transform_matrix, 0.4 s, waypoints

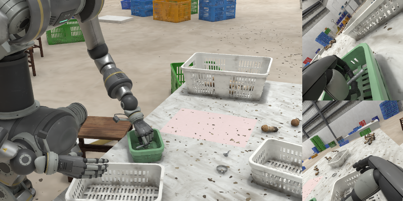R 510 -227 211, 17 92 -35, 98 -19 -2, 81, tips 13 -10 103, 18 89 104, 3 90 105, -11 90 102, -24 88 86. L 514 172 31, 19 -5 -98, -74 65 -17, 0, tips 15 -29 90, 16 -46 91, 6 -37 53, -8 -35 47, -18 -35 43. Camera 1031 -1053 791, -34 86 -38, 93 35 -3
right matrix: 0.081 0.982 0.173 0.510 0.337 -0.190 0.922 -0.227 0.938 -0.017 -0.346 0.211; gripper: 0.081; thumb: 0.013 -0.010 0.103; index: 0.018 0.089 0.104; middle: 0.003 0.090 0.105; ring: -0.011 0.090 0.102; little: -0.024 0.088 0.086
left matrix: -0.642 -0.744 0.186 0.514 -0.762 0.646 -0.047 0.172 -0.085 -0.172 -0.981 0.031; gripper: 0.000; thumb: 0.015 -0.029 0.090; index: 0.016 -0.046 0.091; middle: 0.006 -0.037 0.053; ring: -0.008 -0.035 0.047; little: -0.018 -0.035 0.043

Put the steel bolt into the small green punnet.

right matrix: 0.081 0.982 0.173 0.510 0.336 -0.190 0.922 -0.227 0.938 -0.017 -0.346 0.212
left matrix: -0.643 -0.743 0.186 0.514 -0.761 0.647 -0.047 0.172 -0.086 -0.172 -0.981 0.007; thumb: 0.016 -0.035 0.088; index: 0.017 -0.041 0.088; middle: 0.006 -0.038 0.053; ring: -0.008 -0.036 0.047; little: -0.018 -0.036 0.043
